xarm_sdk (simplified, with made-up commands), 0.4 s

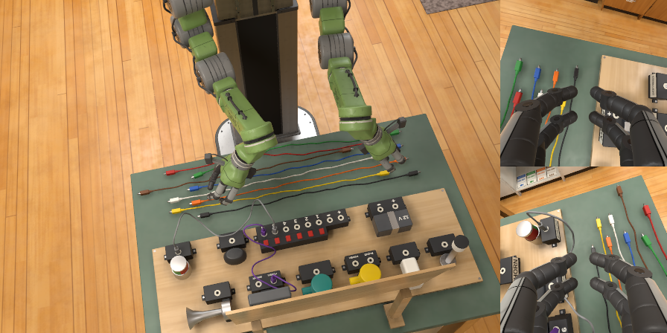R 516 -228 155, 6 -54 -84, -97 16 -17, 15, tips 18 -16 147, 18 15 146, -18 16 147, -18 -16 147. L 520 272 153, 6 50 -87, 98 11 14, 15, tips 18 15 147, 18 -16 147, -18 -16 146, -18 15 146. Base. Camera 1219 -164 1496, -49 3 -87, 19 98 -8
right.set_servo_cartesian([516.0, -227.6, 154.6, -168.5, -30.7, -105.5])
right.set_gripper_position(100)
right.move_thumb(18.4, -15.6, 146.8)
right.move_index(18.4, 15.3, 146.4)
right.move_middle(-18.4, 15.8, 146.5)
right.move_ring(-18.4, -16.1, 146.8)
left.set_servo_cartesian([520.3, 272.5, 152.7, 171.0, -28.8, 100.9])
left.set_gripper_position(101)
left.move_thumb(18.4, 15.3, 146.8)
left.move_index(18.4, -15.7, 146.6)
left.move_middle(-18.4, -15.6, 146.2)
left.move_ring(-18.4, 15.2, 146.5)
base.move(0.0, 0.0, 0.0)

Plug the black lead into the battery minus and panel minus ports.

right.set_servo_cartesian([501.3, -200.0, 86.3, -177.8, -43.0, -84.8])
right.set_gripper_position(101)
right.move_thumb(18.4, -15.8, 146.1)
right.move_index(18.4, 15.6, 146.5)
right.move_middle(-18.4, 16.2, 146.4)
right.move_ring(-18.4, -16.1, 146.9)
left.set_servo_cartesian([505.4, 284.8, 83.9, 177.9, -42.9, 85.0])
left.set_gripper_position(99)
left.move_thumb(18.4, 15.4, 146.2)
left.move_index(18.4, -15.8, 146.5)
left.move_middle(-18.4, -16.3, 146.3)
left.move_ring(-18.4, 15.7, 147.2)
base.move(0.1, 0.0, 0.0)
